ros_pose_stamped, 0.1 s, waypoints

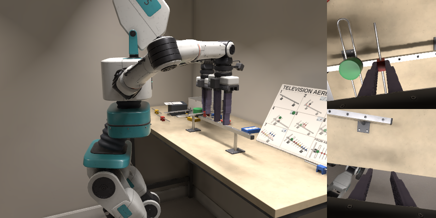R 400 -300 179, 0 0 -100, 35 -94 0, 46. L 417 57 135, 0 0 -100, 35 -93 0, 19. Base. Camera 122 -1351 452, 6 98 -21, 100 -6 -1
right_pose: {position: {x: 0.4001, y: -0.2995, z: 0.1795}, orientation: {x: -0.984, y: -0.178, z: 0.001, w: 0.002}}
right_gripper: {position: 0.0458}
left_pose: {position: {x: 0.4168, y: 0.0572, z: 0.1348}, orientation: {x: 0.984, y: 0.180, z: 0.000, w: 0.001}}
left_gripper: {position: 0.0188}
base: {forward: 0.0000, left: 0.0000, turn_left: 0.000}

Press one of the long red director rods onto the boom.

right_pose: {position: {x: 0.3998, y: -0.2994, z: 0.1791}, orientation: {x: -0.983, y: -0.182, z: -0.002, w: 0.000}}
left_pose: {position: {x: 0.4156, y: 0.0579, z: 0.1357}, orientation: {x: 0.982, y: 0.187, z: -0.001, w: 0.002}}
left_gripper: {position: 0.0002}
base: {forward: 0.0006, left: -0.0001, turn_left: 0.000}
